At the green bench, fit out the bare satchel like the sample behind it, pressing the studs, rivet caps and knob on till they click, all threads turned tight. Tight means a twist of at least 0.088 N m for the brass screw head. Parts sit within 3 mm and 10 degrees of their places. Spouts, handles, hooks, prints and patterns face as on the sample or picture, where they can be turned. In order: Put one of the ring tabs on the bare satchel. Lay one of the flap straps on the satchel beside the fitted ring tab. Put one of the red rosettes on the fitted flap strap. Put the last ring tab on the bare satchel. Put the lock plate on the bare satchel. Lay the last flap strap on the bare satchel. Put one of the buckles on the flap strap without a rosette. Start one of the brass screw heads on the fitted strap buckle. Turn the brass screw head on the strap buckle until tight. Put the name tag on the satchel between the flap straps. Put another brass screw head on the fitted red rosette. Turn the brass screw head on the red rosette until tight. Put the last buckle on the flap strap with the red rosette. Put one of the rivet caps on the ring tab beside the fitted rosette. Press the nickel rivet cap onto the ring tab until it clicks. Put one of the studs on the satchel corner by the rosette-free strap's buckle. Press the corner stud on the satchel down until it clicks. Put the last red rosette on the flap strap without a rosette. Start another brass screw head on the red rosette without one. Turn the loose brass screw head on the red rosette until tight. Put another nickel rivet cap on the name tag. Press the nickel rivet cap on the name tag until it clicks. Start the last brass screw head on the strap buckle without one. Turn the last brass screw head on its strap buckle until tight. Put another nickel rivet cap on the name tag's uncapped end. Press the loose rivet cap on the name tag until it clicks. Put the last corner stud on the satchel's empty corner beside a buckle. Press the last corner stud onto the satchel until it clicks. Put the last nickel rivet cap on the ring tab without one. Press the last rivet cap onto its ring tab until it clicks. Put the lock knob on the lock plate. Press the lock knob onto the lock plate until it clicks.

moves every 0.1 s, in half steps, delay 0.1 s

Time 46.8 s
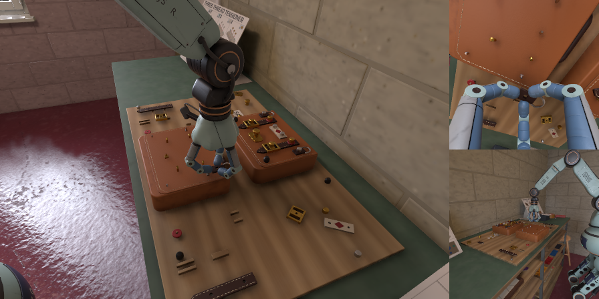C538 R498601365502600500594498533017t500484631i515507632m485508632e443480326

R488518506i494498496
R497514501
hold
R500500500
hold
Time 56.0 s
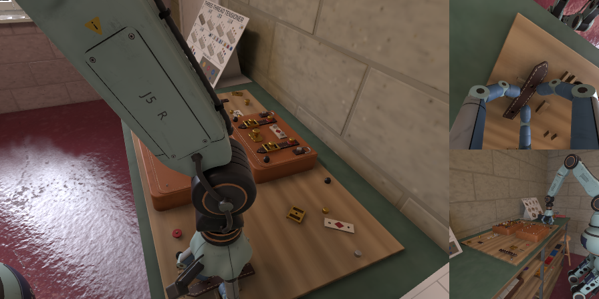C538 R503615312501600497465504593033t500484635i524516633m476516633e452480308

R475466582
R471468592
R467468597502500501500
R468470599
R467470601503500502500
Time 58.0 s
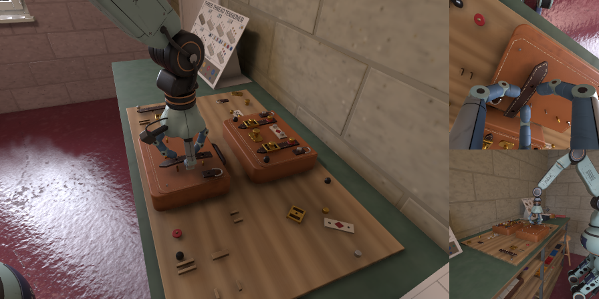C538 R483600371500600500465499594033t500484635i524516633m476516633e436477327

R501510496508498503500
R499508497506498502500
R501506498
R500506500
R500510500
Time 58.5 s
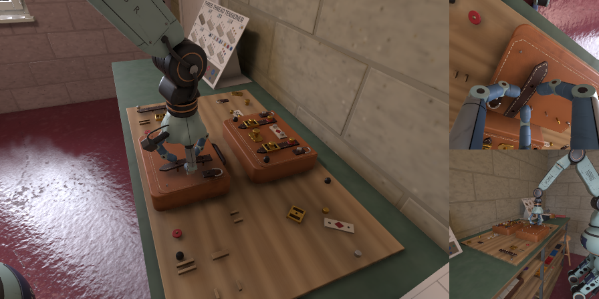C538 R483603370497600505464494593033t500484635i524516633m476516633e437478327

R500510500
R500510500
R500510500
R500510500
R500510500
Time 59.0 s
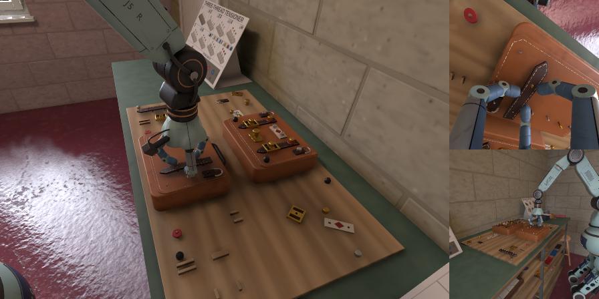C538 R483605371497600505464494593033t500485635i524516633m476516633e438478327

R500512500
R501512498
R501512498
Ri500497499
hold
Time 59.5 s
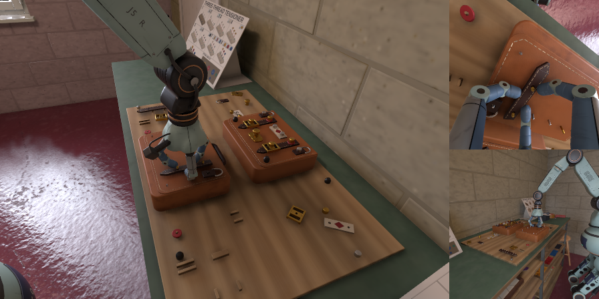C538 R483607370497600505464494593033t500486633i524517633m476517633e439480328

Rt500501500
hold
Ri500497499m500497499
R499504502t500501500i500499500m500499500
Rt500499500i501501500m499501500
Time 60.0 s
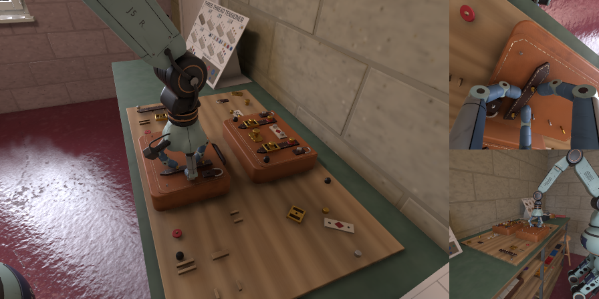C538 R483607370498600505464494593033t500486633i524517633m476517633e440480328

R498504503t500497500i503502501m497502500
Rt500495501i505503504m495503503
R497502505t500495501
Ri504502504m496502503
Ri504503503
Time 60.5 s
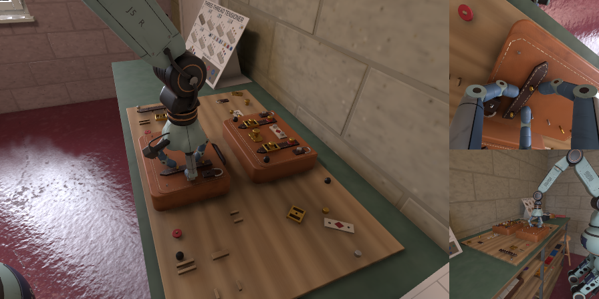C538 R482607371497600505464494593040t500481633i527519634m473519634e439480329

R501504503t500498500i505503503m496503502
Rt500499500i505504503
Ri506504504m496503503
R499504502t500498499i500498499m501496499
R500490500i502498500m499497500
R498474496500502500500t500501498i497496498m504495498
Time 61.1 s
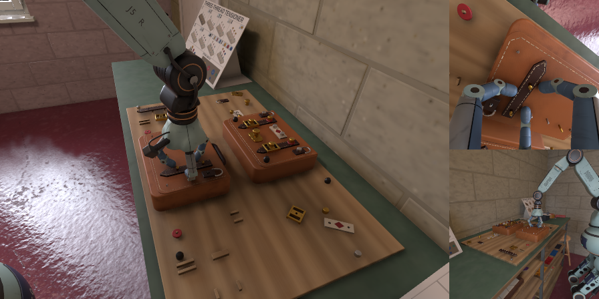C538 R482606371497600505464494593043t500478632i528517635m472517635e439479328

R498462474498510499500t500505497i492495496m508494496
R498464447497518501500t500507497i489493495m511493495
R495482423496530499500t500497501i496497499m504497499
R493504408496542499500t500496501i498499499m502499499
R493514401494546498500t500495503i501500502m500500502
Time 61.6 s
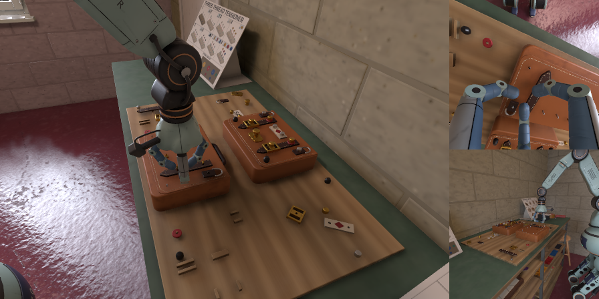C538 R481600356499600504485496599028t500479631i520511632m480511631e434473319

R494518399493546500500t500499500i497499499m502499499
R494522413494538501500t500499501i500500501m500500501
R496526432496528499500
R498528457496514499500t500499501
R499528480
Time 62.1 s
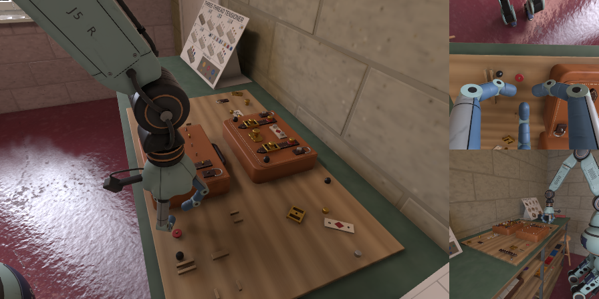C538 R480607335500600500516500599029t500477632i520511632m480511632e435472314

R500518493
R499506497500500500500
R500500500
hold
R499502502
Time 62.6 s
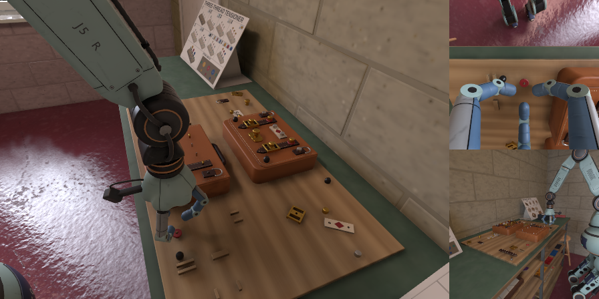C538 R481609334500600500516500599029t500477633i520511632m480511632e436473315

R502512501
R503524499
R504530501
R503530502
R502530501
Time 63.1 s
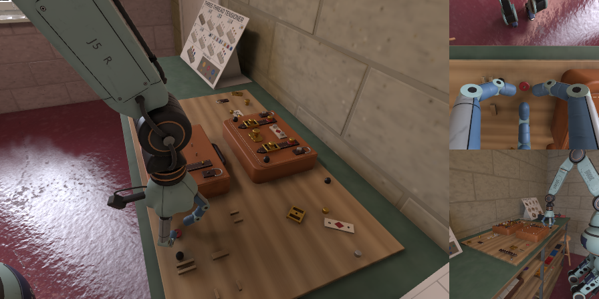C538 R481615335499600500516500599029t500477633i520511632m480511632e441476317

R502530501
R500524500
R500514500
R500506500
hold
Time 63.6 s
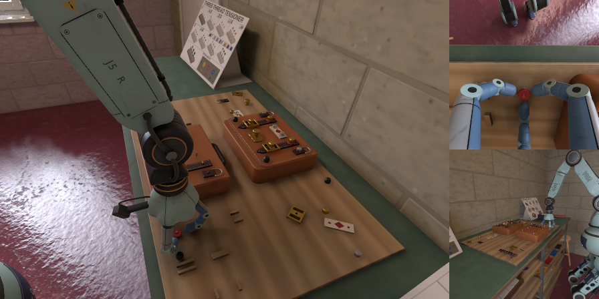C538 R481620335500600500516500599029t500477633i520511632m480511632e445479319

hold
Rt500505500i496498500m504498500
hold
Rt500505500i496497500m504498500
Rt500504500i496498500m504498500
Rt500501499i497498499m503498499
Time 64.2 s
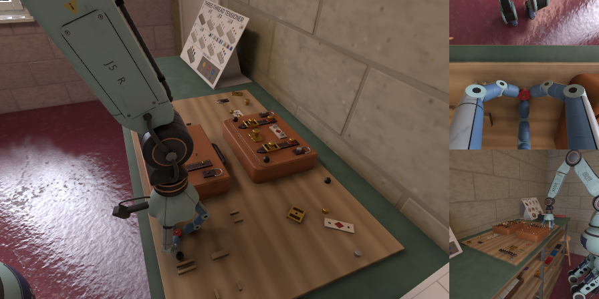C538 R481620335500600500516500599019t500483633i515509633m485509632e445479319

Rt500502498i495497497m505497497
Ri498499498m502499498
Rt500501499m501499499
Rt500501500i499499500
hold
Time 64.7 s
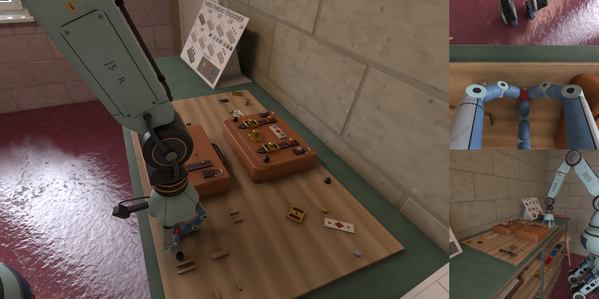C538 R481620335500600500516500599015t500484632i513508631m487507631e445479319

hold
R500498500m501499500
R500496500t500502499i498498499
R500490500m502499500
R500486500
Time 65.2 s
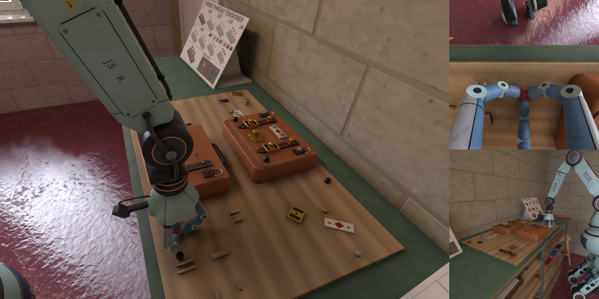C538 R481619335500600500516500599014t500484632i513507632m488507631e444478318

R500482500i498499499m502499499
R500478500t500502500
R503464507500492500500
R505454518500484500500
R512454540500474500500t500501499m501499499
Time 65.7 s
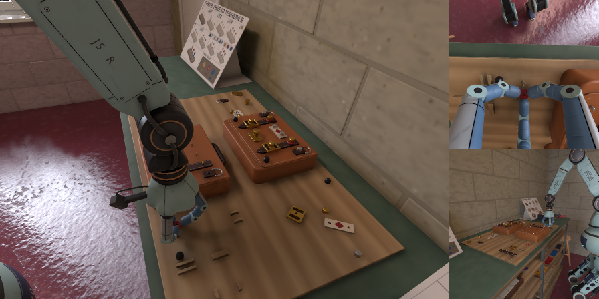C538 R482611336500600500510500599013t500485632i513507632m488507632e438474316

R518460559500466500500
R520470570500460500500i499499499
R522476574500456500500t500501500i499499500
R522480574500454500500
R522482574502454501500
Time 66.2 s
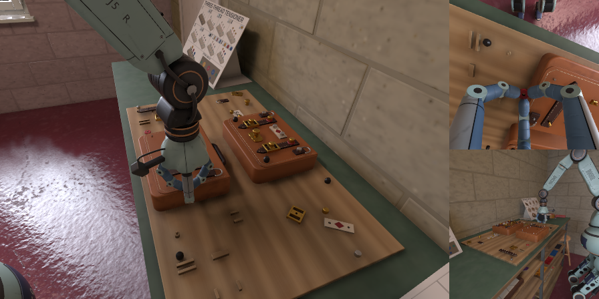C538 R486603352500600499477501597014t500484632i513507632m488507631e437475320

R522482574502458501500
R522484571500464500500i500499500m500499500
R521492568501470498500t500500499m499500500
R518502559501478498500
R511514534i500500499
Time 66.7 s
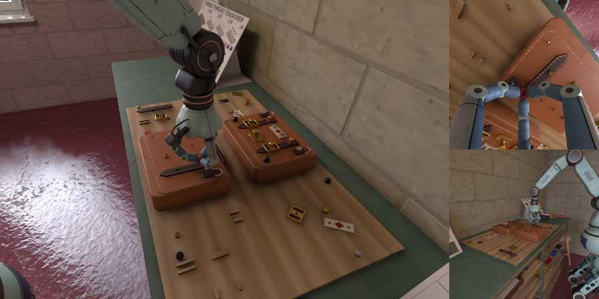C538 R492600373500600499444501583014t500484632i513507633m487507632e441481329

R504518512t500501500i498500499m501500500
R499512502502500501500t500502500m502500500
R500504500t500500501i500501501m500501501
Ri501501501m499501501
hold
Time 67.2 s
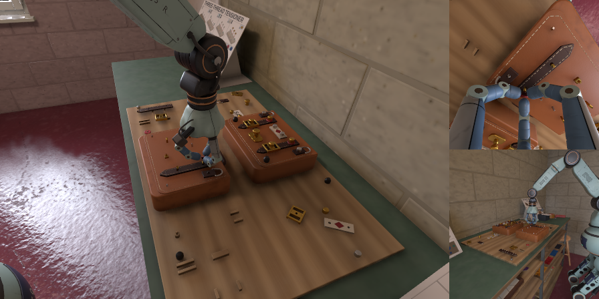C538 R493602375500600500443500582013t500485632i512507632m488507632e442482331

hold
hold
hold
hold
hold
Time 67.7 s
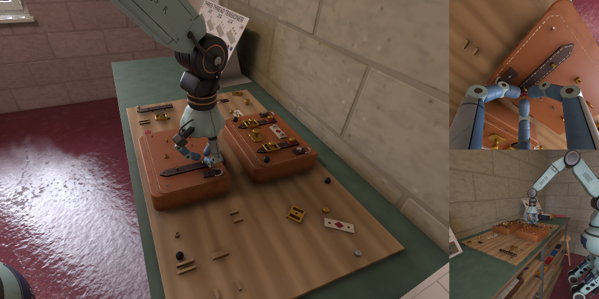C538 R493602375500600500443500582014t500485633i513508633m487508632e442482331

hold
hold
R502500504500516500500t500496500i504502500m497502500
R503500507500530500500
R504502508500536500500
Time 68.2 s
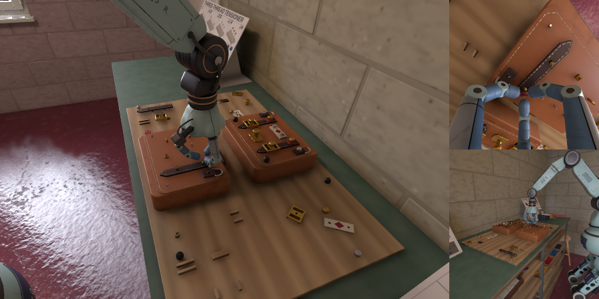C538 R493602375500600500450500587018t500483633i515509633m486508632e442483331

R505502506500536500500
R505506503500536500500
R503510502500536500500
R500512500500522500500
R500512500
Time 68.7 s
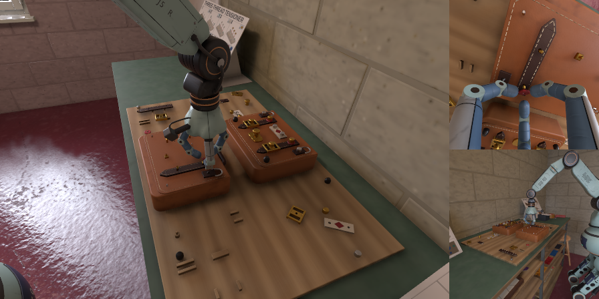C538 R494604376500600500481500598022t500481633i517510633m484509632e444484332

R502508501
R504504501500500500500
R506500502
R506500502
R505502503
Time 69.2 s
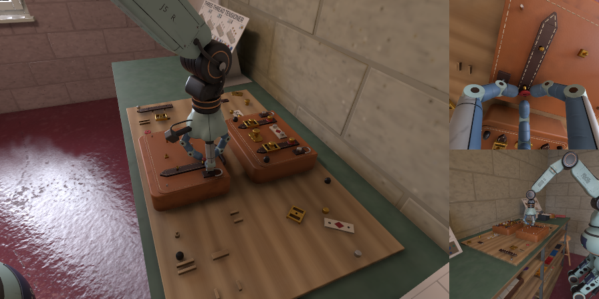C538 R495605376499600500481500598022t500481633i517510633m484509632e445485333

R505502503
R503500502
hold
hold
hold
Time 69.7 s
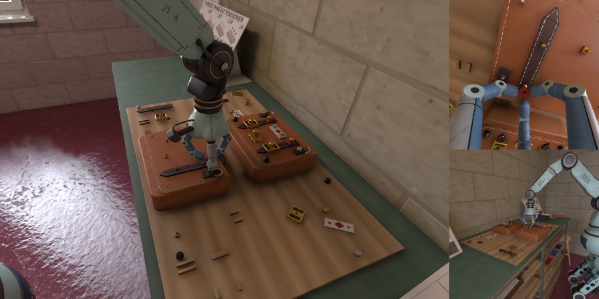C538 R496606377499600500481500598022t500481633i517510633m484509632e445486333

hold
Rt500499500m499500500
R500500500498494499500t500498500i501501500m498501500
R498500499498490499500
R496504499t500499500
hold
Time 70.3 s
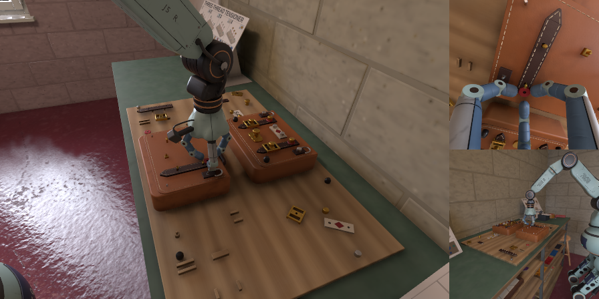C538 R495606377500600499478501597024t500479633i517510633m483510632e445486333

R498506499
hold
R500504500
hold
hold
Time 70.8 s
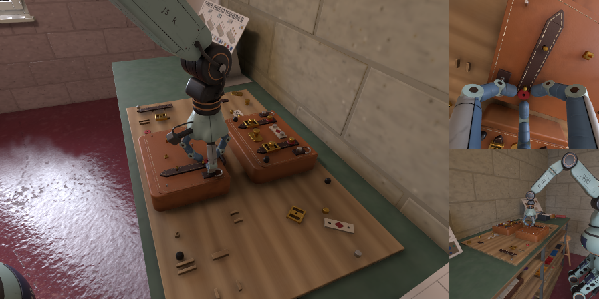C538 R495607377500600499477501597025t500479633i518511633m482510632e445486334

hold
R500498500500498500500
hold
R500498500
hold
hold
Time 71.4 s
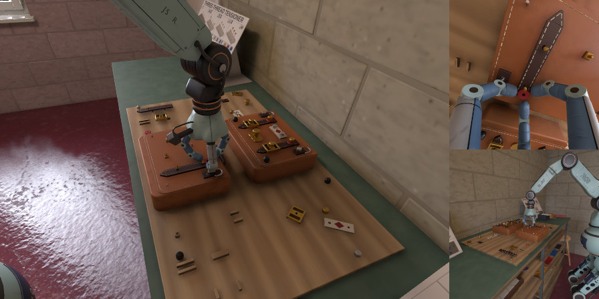C538 R495607377500600499476501597024t500480632i517510632m483510632e445486334

hold
Rt500502499i498499499m502499499
Ri497498499
Ri499499499
Rt500501500i499499499m502499499
Rt500501500
Rt500500501m501500500
Rt500501500i498499500m501499500
R500502500t500499500i501501501m499501501
Rt500502499i499499500m501499500
Rt500500501i501500501m499500501
Rm500500501
hold
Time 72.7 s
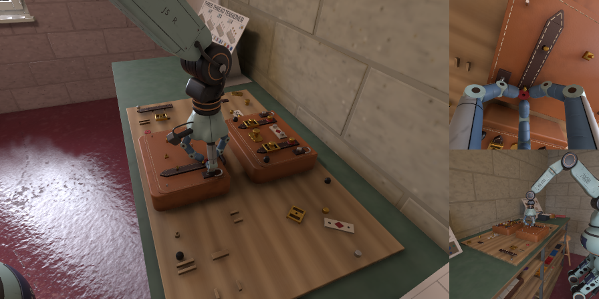C538 R495607377500600499476501597019t500482632i515509632m485509632e445486334

hold
Rt500501500i499499500m502499499
Rt500502499i498499499m503498498
hold
Ri498499499
hold
Rt500501500
hold
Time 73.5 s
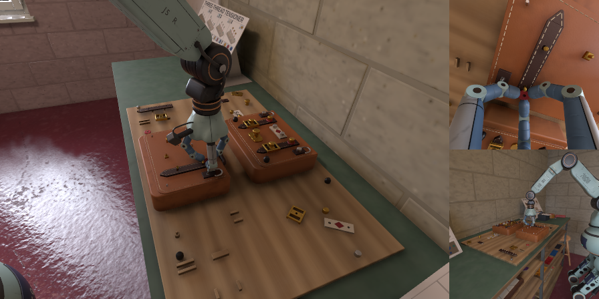C538 R495607377500600499476501597015t500484631i513508631m487507631e445486334

R500498500m501500500
R500496500i498499500
R500492500
R500488500t500501500m502499500
R500488500
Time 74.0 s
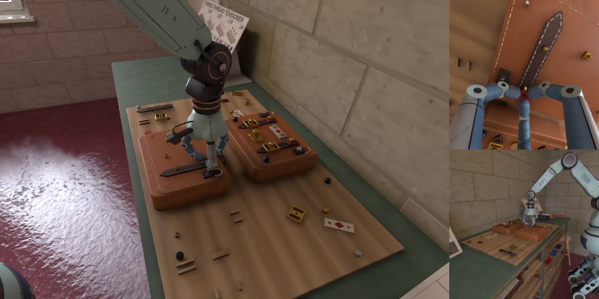C538 R495606377500600499476501597014t500485632i513507632m487508631e445485333

R500488500
R500490500m502499499
hold
hold
hold
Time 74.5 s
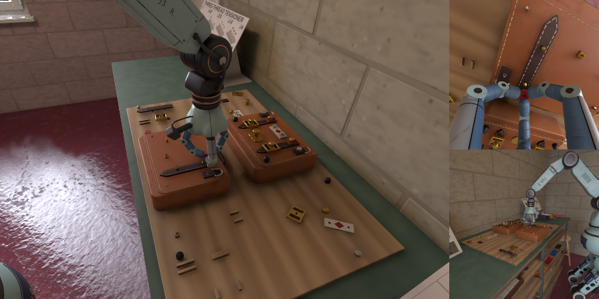C538 R495603377500600499476501597014t500485632i513507632m487507632e444484333

R495502497500492500500
R492502494500482500500
R492500494500472500500
R493500493502466501500
R493500493502468501500
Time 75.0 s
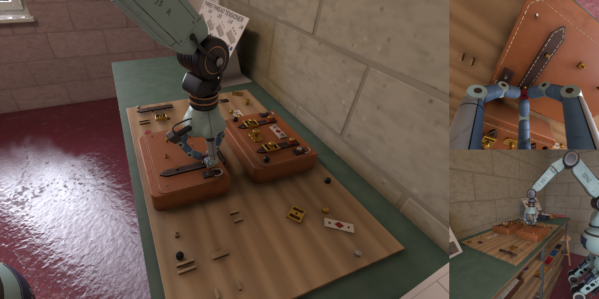C538 R493604375500600499458500591014t500485632i513507632m487507632e443483332

R492500494500478500500i499500500m501499499
R495500497500488500500
R498500499
hold
hold
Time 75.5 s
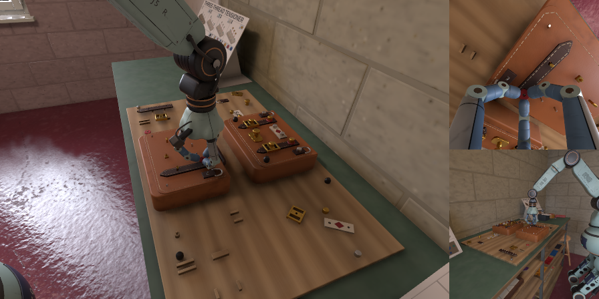C538 R492604375500600500449500586014t500485632i513507632m487507632e442483331

hold
hold
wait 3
R500504500
R500508500
R500508500
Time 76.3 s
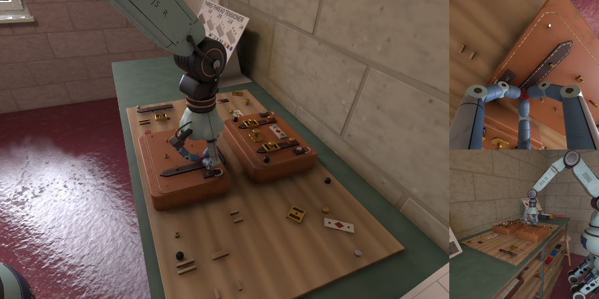C538 R492604375500600500449500586014t500485632i513507632m487507632e443483331

R500508500
R500510500
R500510500m501500499
R500506500
hold
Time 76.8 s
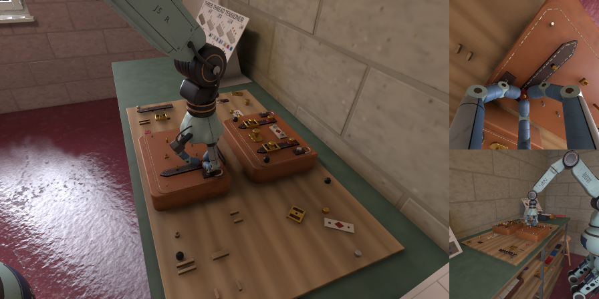C538 R492607375500600500449500586014t500485632i513507632m487507632e444484332

hold
hold
Ri500499500m500499500
Rt500498500i502501500m498501500
Rt500495500i504502500m496502500
Rt500492500i507504500m494504500
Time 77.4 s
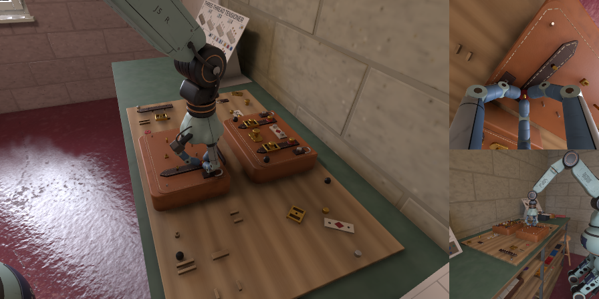C538 R492607374500600500449500586016t500484632i514508632m486508632e444484332

hold
Rt500497501m497502501
Rm498501501
Rt500499501
hold
hold
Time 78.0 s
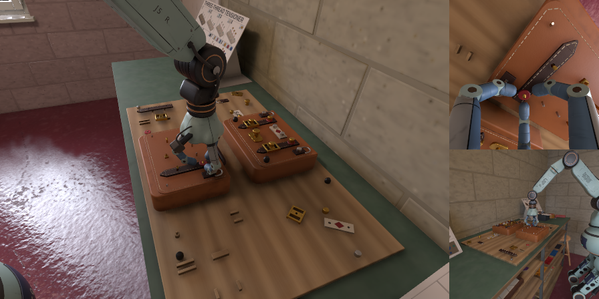C538 R492606375500600500449500586029t500477632i520511632m480511632e444484332

hold
R500484500t500498501
R500464500
R501444496t500499500
R504436488t500501499
R509436477
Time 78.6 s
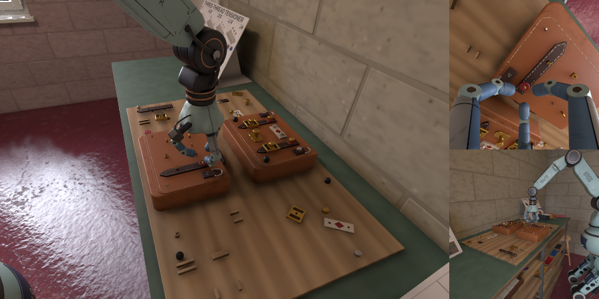C538 R493596373500600500449500586030t500476633i520511632m480511633e440479328

R511442466t500501500
R515452457
R516462453
R516474460
R511482474
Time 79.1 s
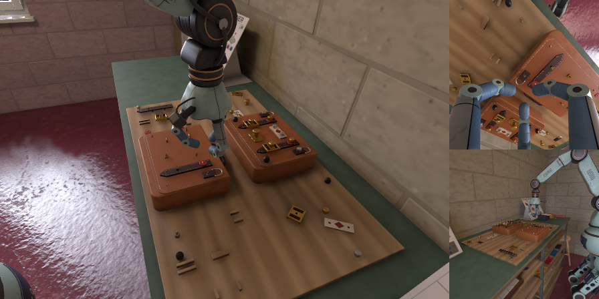C538 R496584363500600500449500586030t500477633i520511632m480511633e435474320

R505492486
R501498496
hold
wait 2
B501501500
B502504500
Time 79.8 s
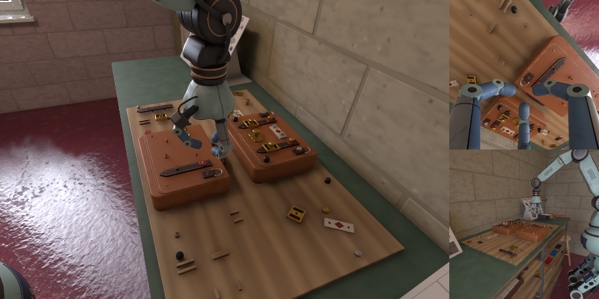C538 R497583361500600500449500586030t500477633i520511632m480511633e435474319

B503507500
B504510500
B505513500
B507516500
B508519500
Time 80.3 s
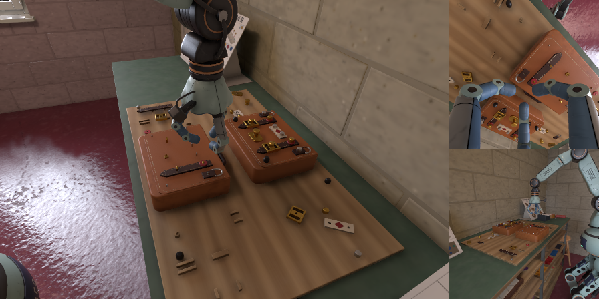C538 R495583366500600500449500586030t500477633i520511632m480511633e434474324

B509521500
B510523499
B511525499
B512528500
B512530500
